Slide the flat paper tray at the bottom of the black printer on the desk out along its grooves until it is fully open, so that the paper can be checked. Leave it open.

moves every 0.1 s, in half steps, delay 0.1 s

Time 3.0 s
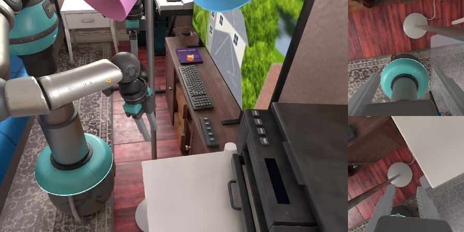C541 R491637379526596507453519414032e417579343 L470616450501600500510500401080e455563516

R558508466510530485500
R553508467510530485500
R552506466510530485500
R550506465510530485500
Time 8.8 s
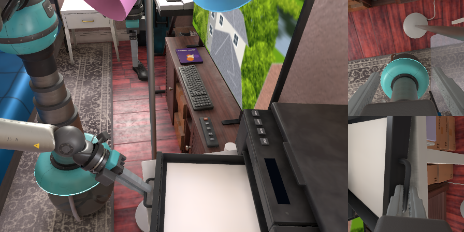C541 R488648342572569494431572500008e380586344 L470616451501600500510500401080e455563516

R481502478
hold
hold
R488500491
R494498498497506503510
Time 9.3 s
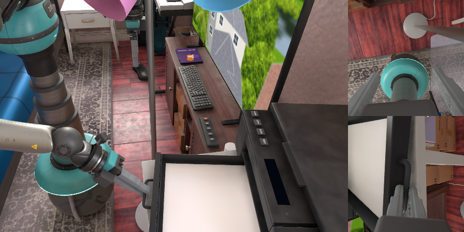C541 R488648341572569494431572499008e380586344 L470616451501600500510500401080e455563516

R496498500499506502508
hold
hold
R499500497
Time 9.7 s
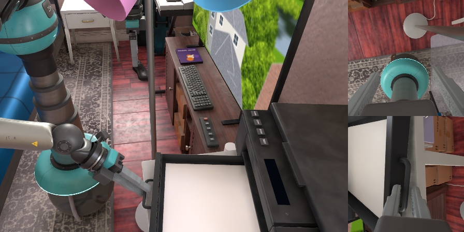C541 R487648342571570492430572501016e379588345 L470616450501600500510500401080e455563516

R492494499
R485482501498500499540
R474460501499500497540
R465442502500500496540
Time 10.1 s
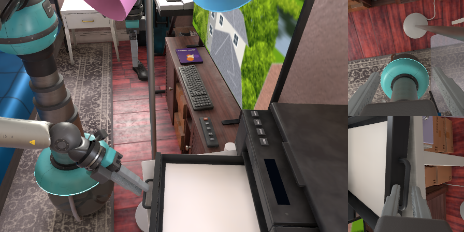C541 R485645342572569491431572500026e375586345 L470616450501600500510500401080e455563516

R468430505501500496540e451496516
R475430503501500496540e458514525
R487446501e476514519
R494466500e489510511
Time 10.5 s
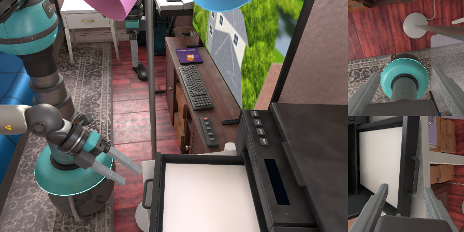C541 R479630343574567492433574501062e366586349 L470616451501600500510500401080e455563516

R500484500e496506505
Re499502502
hold
hold
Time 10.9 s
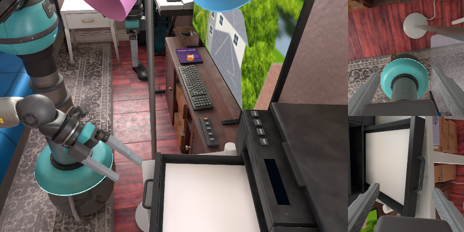C541 R478627343574567492433574500080e366587350 L470616450501600500510500401080e455563516

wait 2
R500502500
hold
R500502500
hold
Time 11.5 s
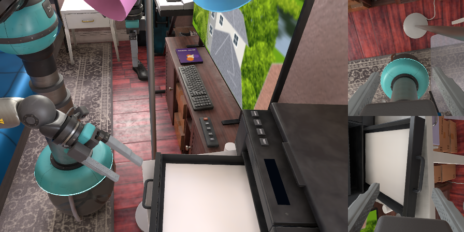C541 R478627343574567492433574500080e366587350 L470616450501600500510500401080e455563516

hold
hold
hold
hold
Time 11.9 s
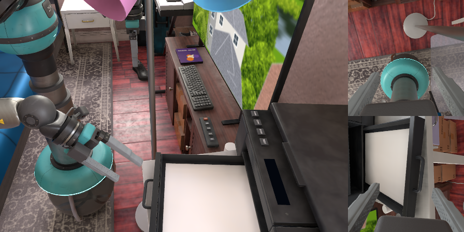C541 R478628343574567492433574500080e366587350 L470616450501600500510500401080e455563516

hold
hold
hold
hold
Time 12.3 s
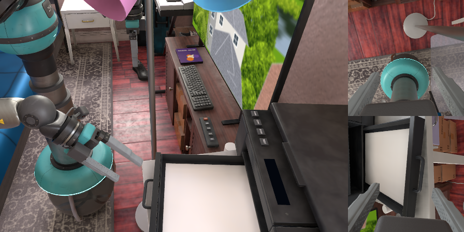C541 R478628343574567492433574500080e366587350 L470616450501600500510500401080e455563516

done
